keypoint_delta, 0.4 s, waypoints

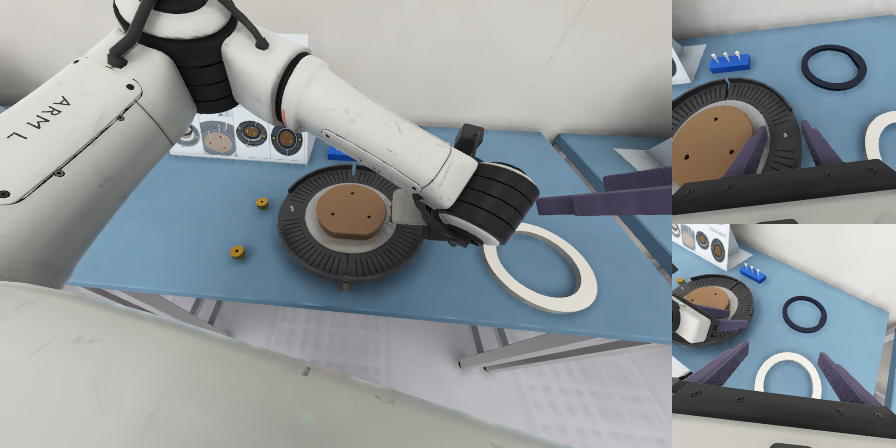R 360 231 232, -22 77 60, 94 0 34, 128. L 159 351 304, 9 77 64, 100 -4 -9, 64. Camera 413, 0 79 61, 100 0 0

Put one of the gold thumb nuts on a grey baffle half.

R500499499 L460470500482501502518499498
